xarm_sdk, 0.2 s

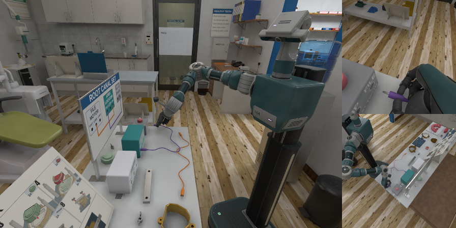R 516 -377 877, 50 3 -87, -29 -94 -20, 1, tips 19 34 106, 19 56 108, 7 45 62, -10 43 56, -22 42 51. Base. Camera 716 559 1424, -27 -86 -43, -96 29 2
arm.set_servo_cartesian([515.7, -376.8, 876.8, -167.3, -27.3, -23.3])
arm.set_gripper_position(11)
arm.move_thumb(19.0, 34.3, 106.1)
arm.move_index(19.1, 56.3, 107.5)
arm.move_middle(6.7, 44.7, 62.5)
arm.move_ring(-10.0, 43.1, 55.7)
arm.move_little(-21.8, 41.6, 51.1)
base.move(0.0, 0.0, 0.0)

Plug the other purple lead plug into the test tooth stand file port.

arm.set_servo_cartesian([526.1, -381.8, 876.0, -167.2, -27.2, -23.8])
arm.set_gripper_position(2)
arm.move_thumb(19.5, 39.4, 104.0)
arm.move_index(19.8, 51.4, 104.8)
arm.move_middle(6.7, 44.7, 62.4)
arm.move_ring(-10.2, 43.4, 55.5)
arm.move_little(-21.4, 41.6, 51.1)
base.move(0.2, 0.0, 0.0)
